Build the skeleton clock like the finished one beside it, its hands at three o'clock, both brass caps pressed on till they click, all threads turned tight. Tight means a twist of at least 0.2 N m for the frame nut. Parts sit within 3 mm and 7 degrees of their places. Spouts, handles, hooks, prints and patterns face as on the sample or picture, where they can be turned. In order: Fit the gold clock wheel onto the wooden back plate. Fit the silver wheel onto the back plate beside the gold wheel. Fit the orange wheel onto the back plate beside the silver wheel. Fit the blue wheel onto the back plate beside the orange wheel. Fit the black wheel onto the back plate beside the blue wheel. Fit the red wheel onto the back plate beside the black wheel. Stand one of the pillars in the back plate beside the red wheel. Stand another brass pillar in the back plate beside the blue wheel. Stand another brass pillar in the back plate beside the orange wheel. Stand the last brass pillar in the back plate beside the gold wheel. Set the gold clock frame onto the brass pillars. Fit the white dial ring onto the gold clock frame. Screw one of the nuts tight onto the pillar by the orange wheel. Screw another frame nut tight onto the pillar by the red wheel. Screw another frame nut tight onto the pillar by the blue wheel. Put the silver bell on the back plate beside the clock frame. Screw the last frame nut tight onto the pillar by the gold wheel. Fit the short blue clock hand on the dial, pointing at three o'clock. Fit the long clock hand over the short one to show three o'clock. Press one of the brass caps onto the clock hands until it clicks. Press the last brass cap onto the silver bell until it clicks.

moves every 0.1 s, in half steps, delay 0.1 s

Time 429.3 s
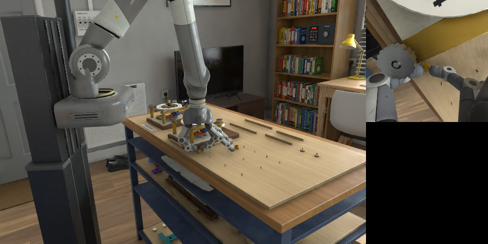C517 R510606507500600500600500502010t500481659i530624657m500514661r470623658e484442501

Rt500501498i500500501m500497498r500501499
Rt500502498i500495504m500495497r500499501
R500502500i500493506r500497503
Rt500504498i500494505m500494497r500496503
R500498500i500498501m500493497r500495504
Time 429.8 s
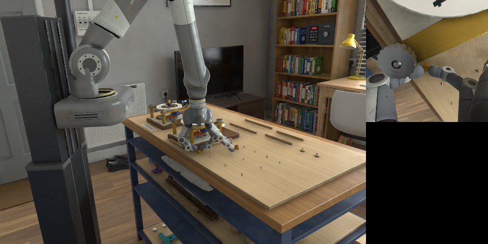C517 R510606507500600500600500502008t500481658i530618662m500512660r470622660e484442501

R500484500t500505498i500500499r500495504
R500466500i500500499r500492506
R499438503500502500500i500501499
R499416510500506500500
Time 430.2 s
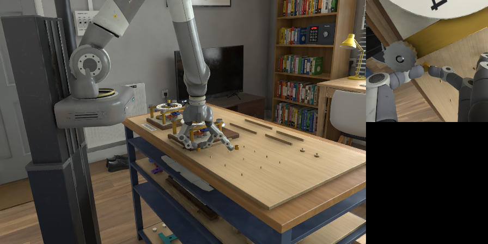C517 R511603507500600500600500502008t500482658i530611668m500512660r470616665e481439500

R500400526500518500500t500506497i500503498m500491495r500496503
R501398547500534500500i500503498m500490495r500496503
R501424574498552501500
R500454596499566503500t500507496i500501499m500489494r500498501
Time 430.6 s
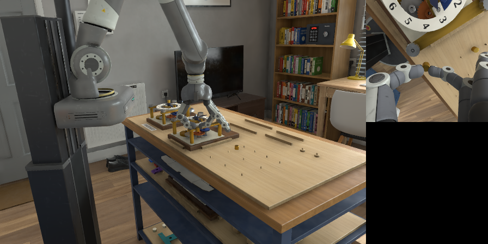C517 R510582513501600501599499488007t500482658i530610669m500512660r470610669e461428500

R500472603501570502500i500499500
R500478596500568500500i500499501r500499501
R498484581500558500500r500496502
R500494566502546499500
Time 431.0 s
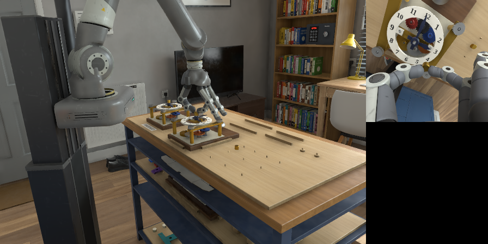C517 R510574534501600500581499441007t500482658i530605672m500512660r470607670e455428508

R500506542503530501500i500502498r500498501
R500512519503514501500r500497501
R500510504r500496502
R500504500500500500500
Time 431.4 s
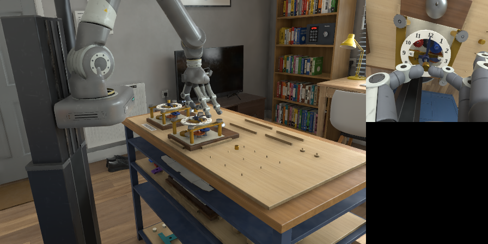C517 R511575544500600500564500423007t500482658i530604673m500512660r470604673e455429513

Rr500496502
hold
hold
R500504500503500501500r500497501
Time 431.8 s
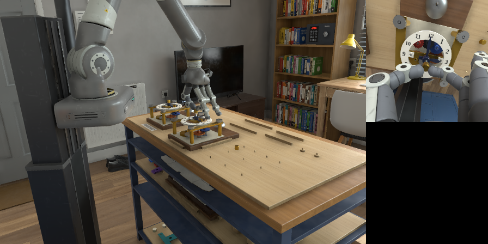C517 R511575544500600500564500423007t500482658i530602674m500512660r470598675e456429514

R500508500505500504500
R502510499505500504500
R502508499
R500508500
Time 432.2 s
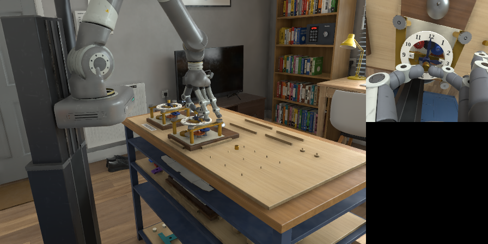C517 R511577544498600503564503423007t500482658i530602674m500512660r470595676e457430513

R498508501
R500508500
R500508500
hold
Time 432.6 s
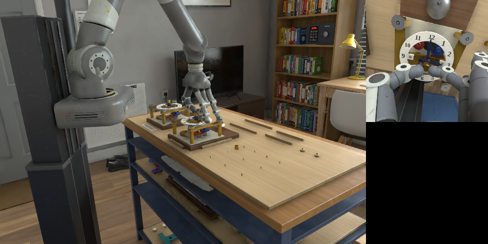C517 R511579544498600503564503423007t500482658i530602674m500512660r470595676e459431514

R500502500
hold
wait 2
R499504498
R499508498
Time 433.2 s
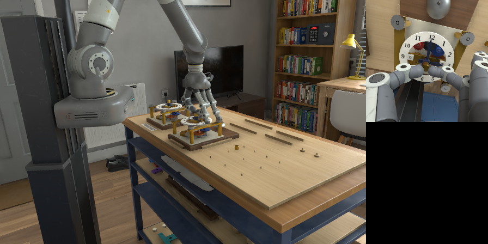C517 R511579544498600503564503423007t500482658i530602674m500512660r470595676e459431514

R500512500
R500516500
R500520500
R499522498
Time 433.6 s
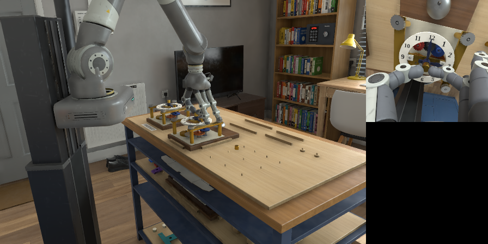C517 R511580544499600504564504423008t500481657i530602674m500513659r470595676e460431515

R499526498
R500528500
hold
hold
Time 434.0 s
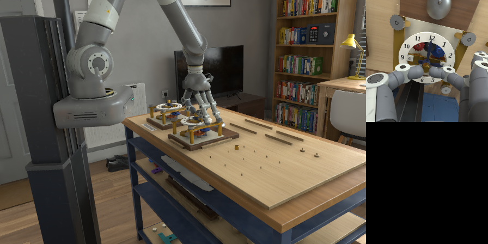C517 R511581544499600504564504423009t500481655i530602674m500513657r470595676e460432515

R500520500
R500512500
R500506500
R500502500
R500496500
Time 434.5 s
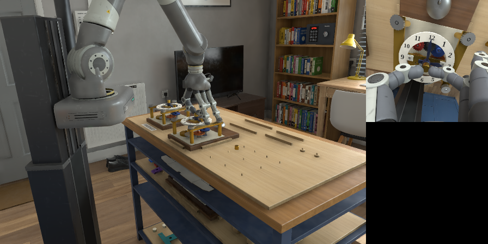C517 R511580544499600503564504423008t500481657i530602674m500513659r470595676e460431515

R500494500
R500494500
hold
hold
R500500500
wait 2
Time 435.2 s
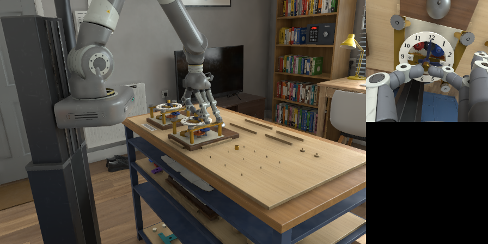C517 R511580544498600503564503423007t500482658i530602674m500512660r470595676e459431515

hold
R500498500t500505497i500504498m500493496
R500496500t500501499i500501500m500499499
R500494500t500499500m500501500
Rt500497500m500503500
Rt500496500m500504500
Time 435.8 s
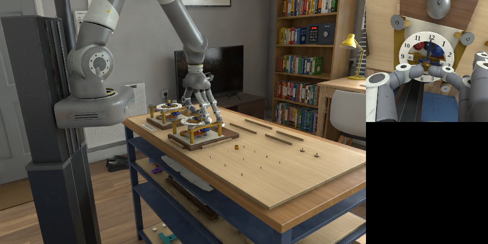C517 R511579544498600503564503423008t500481659i530602674m500512661r470595676e459431514

R499500498t500492500i500507495m500509500r500508496
Rt500492500i500513492m500512500r500517491
Rt500494499i500518487r500517490
Ri500515489r500516489
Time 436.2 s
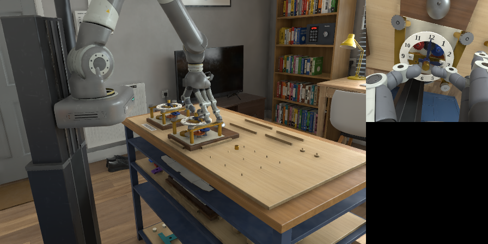C517 R511579544498600503564503423022t500475659i530603673m500520661r470602673e459431514

Ri500509493m500502499r500514490
Ri500513489r500512491
Ri500513489
R500494500r500503497
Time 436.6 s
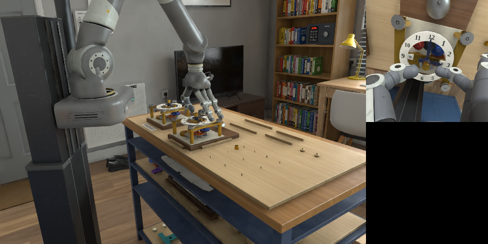C517 R511579544498600503564503423030t500472657i530614666m500526660r470622660e459431514

R502480499i500506494
R513476487500498500500i500505496
R538488467497494499500i500505496r500504496
R566504447497492499500i500503497r500505496
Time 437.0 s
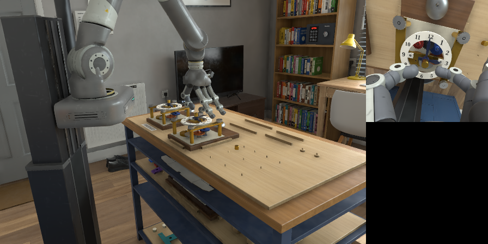C517 R512576543499600503564503423031t500472658i530621660m500526660r470621660e457430512

R583522433499490498500i500502498
R588536425499490498500i500501499
R589544424499490498500r500501499
R586548430499490498500
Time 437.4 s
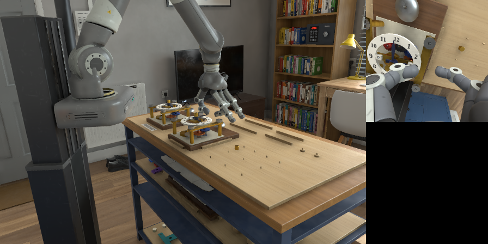C517 R528580529499600502570502428031t500472658i530624657m500526660r470625657e469434511

R574550440499490498500
R558550450498492497500
R541548463498496497500
R525542480
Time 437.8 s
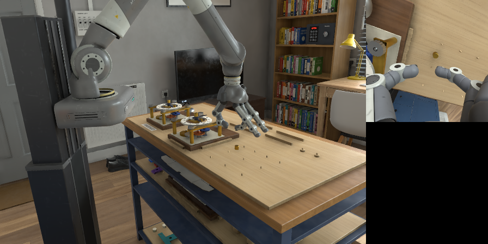C517 R545591515499600501575501434031t500472658i530625657m500526660r470625657e484444507

R512532493
R502522499
hold
hold
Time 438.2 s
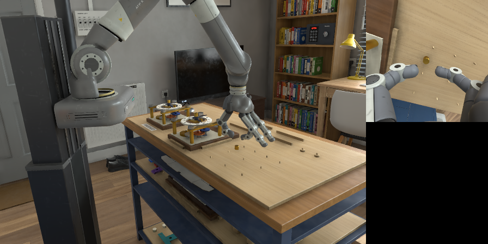C517 R548598512500600500575500434031t500472658i530625657m500526660r470625657e490449507

hold
R500500500500498500500
hold
hold
